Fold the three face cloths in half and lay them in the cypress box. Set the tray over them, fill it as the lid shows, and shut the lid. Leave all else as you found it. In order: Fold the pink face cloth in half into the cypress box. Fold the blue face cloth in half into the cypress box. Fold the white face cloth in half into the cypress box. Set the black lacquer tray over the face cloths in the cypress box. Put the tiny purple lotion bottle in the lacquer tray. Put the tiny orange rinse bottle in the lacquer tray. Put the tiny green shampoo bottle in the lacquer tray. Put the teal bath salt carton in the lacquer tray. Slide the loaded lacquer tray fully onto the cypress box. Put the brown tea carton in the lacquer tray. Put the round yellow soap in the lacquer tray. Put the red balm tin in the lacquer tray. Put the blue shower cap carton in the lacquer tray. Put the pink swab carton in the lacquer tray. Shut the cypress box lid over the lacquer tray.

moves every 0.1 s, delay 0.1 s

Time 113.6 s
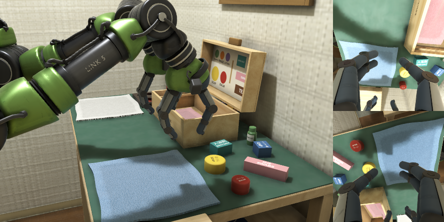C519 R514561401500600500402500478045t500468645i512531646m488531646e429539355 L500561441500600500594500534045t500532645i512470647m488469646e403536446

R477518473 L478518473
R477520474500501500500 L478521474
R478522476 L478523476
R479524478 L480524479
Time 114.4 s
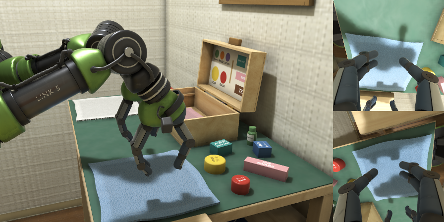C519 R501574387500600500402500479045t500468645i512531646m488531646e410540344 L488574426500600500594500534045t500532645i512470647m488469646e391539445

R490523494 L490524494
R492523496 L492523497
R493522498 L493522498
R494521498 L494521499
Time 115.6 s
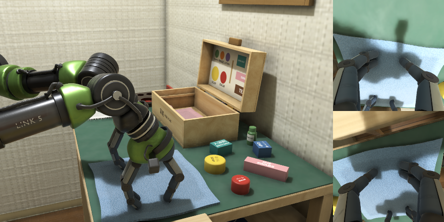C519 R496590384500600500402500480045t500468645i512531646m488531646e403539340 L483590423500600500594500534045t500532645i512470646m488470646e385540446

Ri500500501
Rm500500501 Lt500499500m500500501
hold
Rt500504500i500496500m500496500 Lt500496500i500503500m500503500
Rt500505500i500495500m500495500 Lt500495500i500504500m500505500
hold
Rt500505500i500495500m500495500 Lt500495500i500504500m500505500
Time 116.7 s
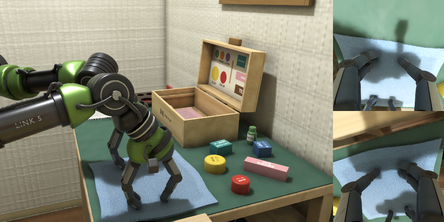C519 R496590384500600500402500480037t500474646i512529647m488529647e403540340 L483590423500600500594500533039t500528646i512472647m488472647e386540446

Rt500506500m500498499 Lt500494500i500499500
Lt500495500
Rt500506499 Lt500495500m500501500
Rt500507499m500499499 Lt500498499m500502499
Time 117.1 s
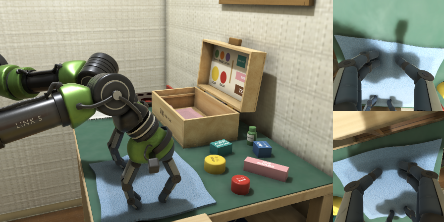C519 R496590384500600500402500480034t500478646i512530647m488529647e403540340 L483590423500600500594500533034t500523646i512471646m488475647e386540446

Rm500499500 Lt500486495i500511498m500511497
Rt500506500 Lt500475488i500521494m500521493
Rt500505500i500498499m500499500 Lt500469483i500527491m500527490
Rt500505500 Lt500477487i500522492m500523491
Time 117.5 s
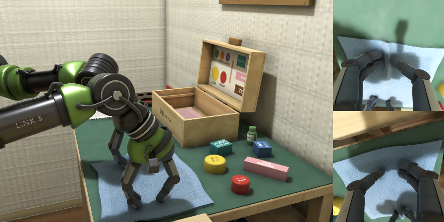C519 R496590384500600500402500480029t500483646i512530647m488529647e403540340 L483591423500600500594500534004t500506639i512483644m488487643e386540446

Rt500502499 Lt500484493i500516495m500517494
Rt500513494i500488498m500489498
Rt500524487i500479494m500479494 Lt500483491i500516494m500518493
Rt500530481i500473491m500472490 Lt500482490i500518493m500519492
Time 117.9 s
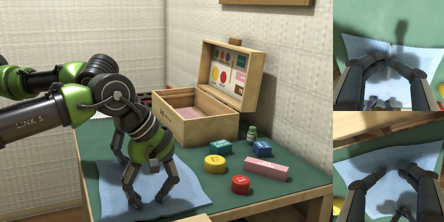C519 R497590384500600500402500480019t500490643i512525646m488527646e403540340 L483591423500600500594500534000t500504639i512486644m488489644e385540446

Rt500522486i500479492m500476491 Lm500520491
Rt500515492i500484494m500483494 Lt500481489
Li500519492
Ri500483494m500483494
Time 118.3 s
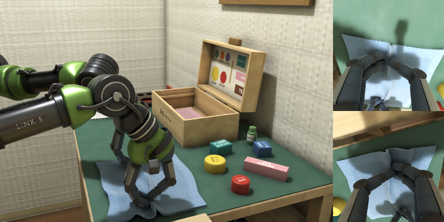C519 R497591384500600500402500480000t500504637i512516644m488516644e403540340 L483591423500600500594500534000t500504640i512486644m488489644e385540446

Rt500515491i500482493m500482493
Rm500481493
Rt500516490i500481492m500481492
Rm500480492
Rt500517489
Rm500480491
Ri500480492
hold
Ri500480491
Rm500479491
Ri500480491
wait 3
R499499499 L499499500
R499497499 L499497500
R499495499t500518489 L499494500
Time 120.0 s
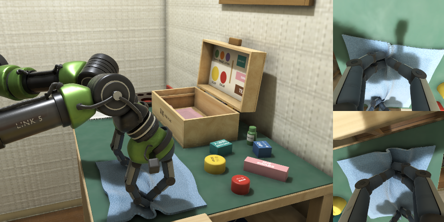C519 R496590384500600500402500480000t500504639i512515645m488515645e403540340 L483591423500600500594500534000t500504640i512486644m488489644e386540446

R499493500t500518488i500480491 L499491500
R499490500i500480491 L499489501
R499488500t500518488 L499487501
R499485500i500480491 L499486501
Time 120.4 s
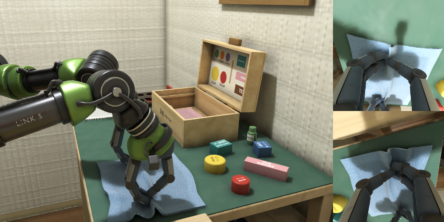C519 R496588384500600500402500480000t500505639i512514645m488514645e403540340 L483588423500600500594500533000t500504640i512486644m488489644e386540446

R499484500m500479491 L499484500
R499483499t500518487i500479490m500479490 L499483500
R499482499 L499482500
R499480499 L499481500
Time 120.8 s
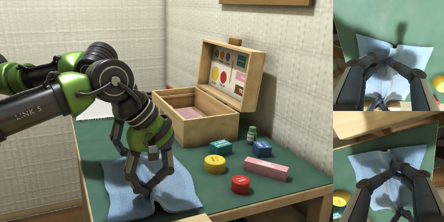C519 R496584384500600500402500480000t500506639i512514645m488514645e403540341 L483584423500600500594500534000t500504640i512486644m488489644e386540446

R499479500 L499479500
R500478500 L499478500
R500477500 L499477501
R500476500 L499477501
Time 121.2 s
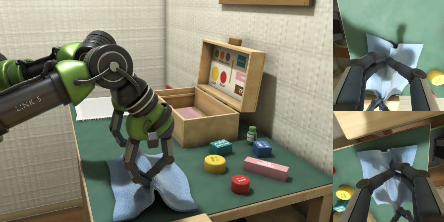C519 R496577384500600500402500480000t500506639i512514645m488514645e404540341 L483577423500600500594500533000t500504640i512486644m488489644e387539446

R499475500 L499476501
R499474501500499500500 L499474501
R500472502 L500472502
R501470503 L500470504
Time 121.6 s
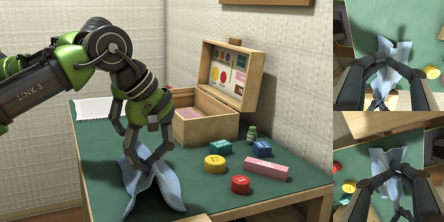C519 R496570384500600500402500480000t500506639i512514645m488514645e406540342 L483570423500600500594500533000t500504640i512486644m488489644e388539445

R501470505 L501470505
R502471506500499500500 L501471507
R502475507 L502475507
R503479508500498500500 L502479508
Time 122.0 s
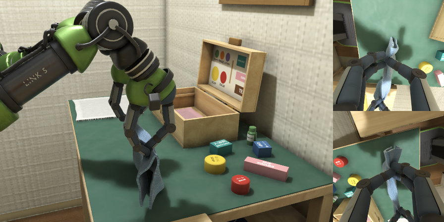C519 R497561386500600500402500479000t500506639i512514645m488514645e410540344 L484561425500600500594500534000t500504640i512486644m488489644e391539444

R503484509 L502484509
R503488511500498500500 L502488511
R503491512499498500500 L503490513
R504492514499497500500 L504492515
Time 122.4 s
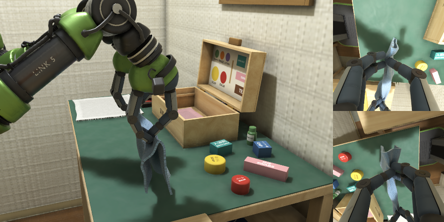C519 R498556388500600500403500477000t500506639i512514645m488514645e414540346 L485556427500600500594500533000t500504640i512486644m488489644e394538444

R505493516500497500500 L504493517
R505494519500497500500 L504494518
R505495520500497500500 L504494520
R505495521500497500500 L505494521
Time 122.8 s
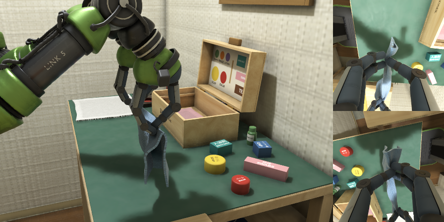C519 R500554393500600500403500474000t500506639i512514645m488514645e418540349 L486554432500600500594500534000t500504640i512486644m488489644e395538445

R505495522500497500500 L505495523
R506495523500497500500 L505496523
R506496523 L505496524
R506497523500498500500 L505497524
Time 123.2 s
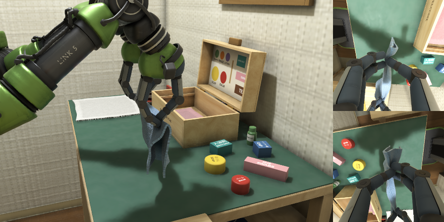C519 R502553400500600500404500471000t500506639i512514645m488514645e422540352 L488553439500600500594500534000t500504640i512486644m488489644e397538446

R506498523500498500500 L505497523
R506498522500498500500 L505498523
R505498522500498500500 L505498522
R505499520500498500500 L505498521
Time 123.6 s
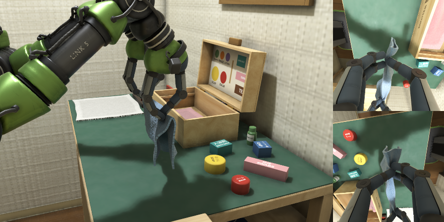C519 R504552408500600500405500469000t500506639i512514645m488514645e428538357 L491552447500600500594500534000t500504640i512486644m488489644e398538448

R504499519 L504498519
R504499517 L504499517
R503499515500499499500 L503499515
R503500512 L502499513
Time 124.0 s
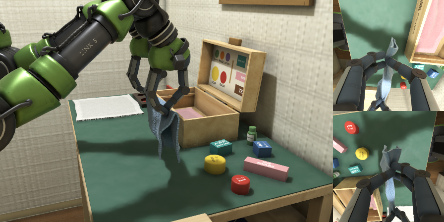C519 R506552413500600500405499468000t500506639i512514645m488514645e430538360 L492552452500600500594500533000t500504640i512486644m488489644e399537449

R502500510 L501499511
R501500506500499500500
L500499504
hold
